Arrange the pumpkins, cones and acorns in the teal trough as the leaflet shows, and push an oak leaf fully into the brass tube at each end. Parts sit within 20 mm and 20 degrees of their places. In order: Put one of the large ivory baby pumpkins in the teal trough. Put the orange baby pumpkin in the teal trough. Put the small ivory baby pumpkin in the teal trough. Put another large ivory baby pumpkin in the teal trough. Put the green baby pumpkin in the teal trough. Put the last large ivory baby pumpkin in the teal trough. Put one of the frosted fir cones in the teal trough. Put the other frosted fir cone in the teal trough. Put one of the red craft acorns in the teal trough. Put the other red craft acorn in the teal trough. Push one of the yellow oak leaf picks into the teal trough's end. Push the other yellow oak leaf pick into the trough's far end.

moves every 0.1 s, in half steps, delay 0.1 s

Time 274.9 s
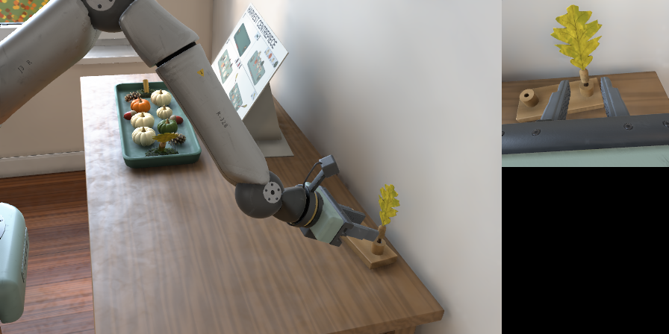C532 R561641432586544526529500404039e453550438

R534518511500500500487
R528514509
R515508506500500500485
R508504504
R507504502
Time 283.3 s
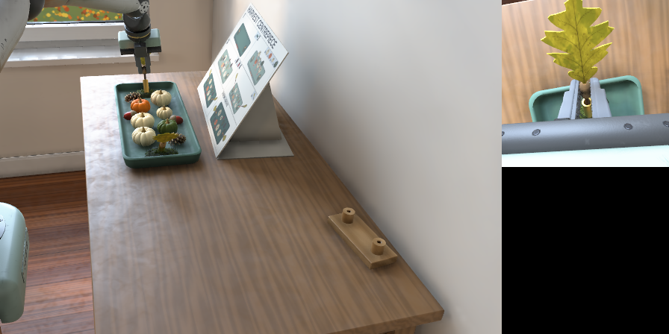C532 R432645609502594535598492517012e389569511

R502506493
R501506492
R501506492
R502506493
R502504493
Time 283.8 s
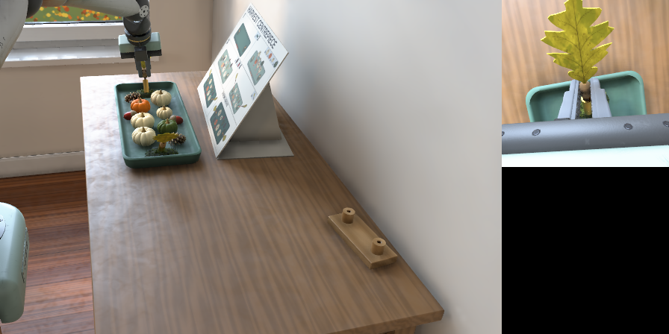C532 R432647607502594535598492517012e389568510

hold
hold
hold
R500500500500500500500
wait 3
R500500500500500500524
hold
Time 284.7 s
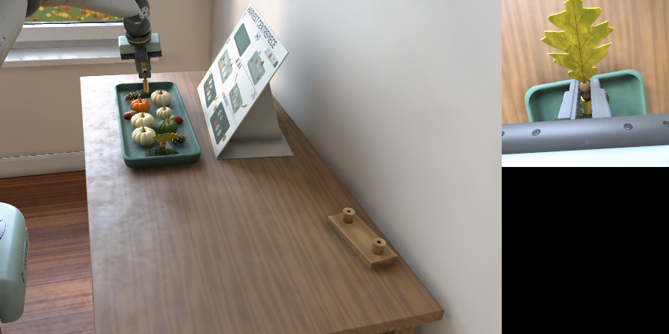C532 R432647607502594535598492517012e389568510

hold
hold
R500496497
R501484492497500500500
R500466484497500500534
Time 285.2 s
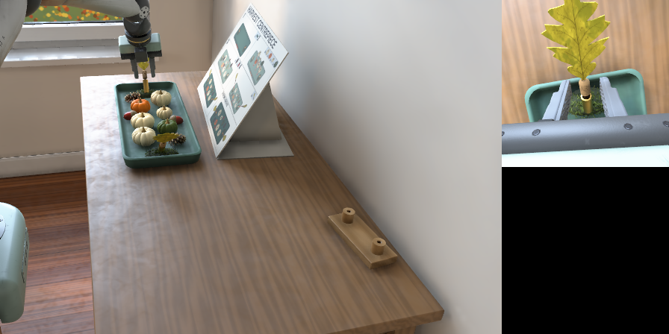C532 R433646606502594535598492517036e389568510

R499444473500500500500
R501424460
R506418447
R506426441
R506438444e494440454
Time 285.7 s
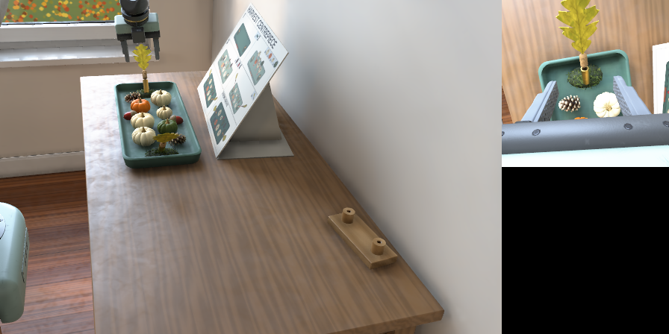C532 R433628596502594535598492517070e385555502

R506454454e499454460
R505470468
R502484483
R501494494
hold
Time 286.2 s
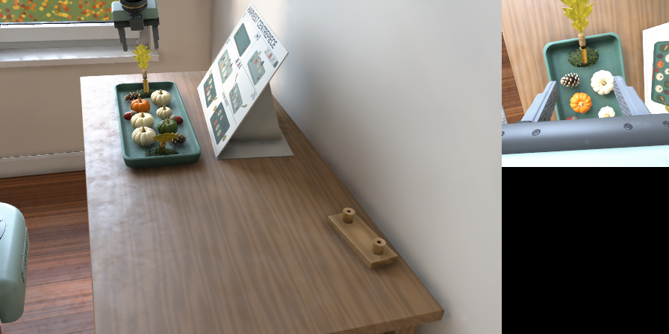C532 R435619587502594535598492517070e384544493

hold
hold
hold
hold
hold
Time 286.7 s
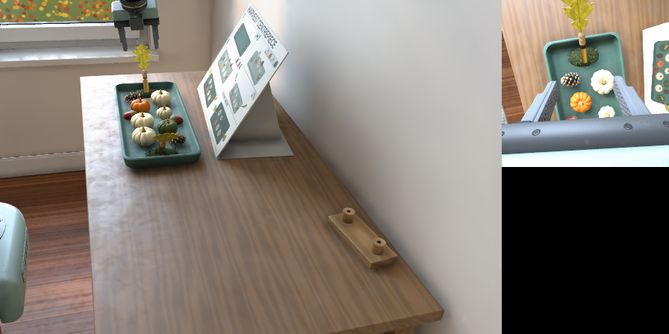C532 R434619587502594534598492517070e384543493

hold
hold
hold
hold
hold
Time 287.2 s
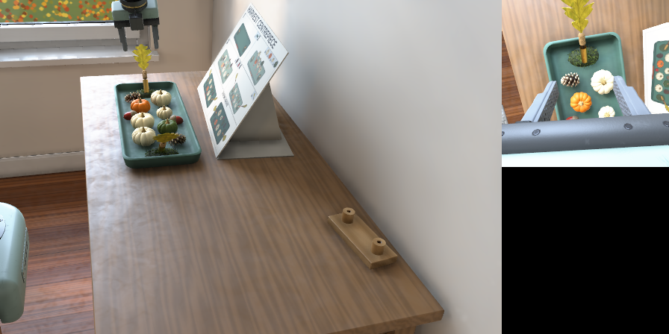C532 R434619587502594534598492517070e384544493

done
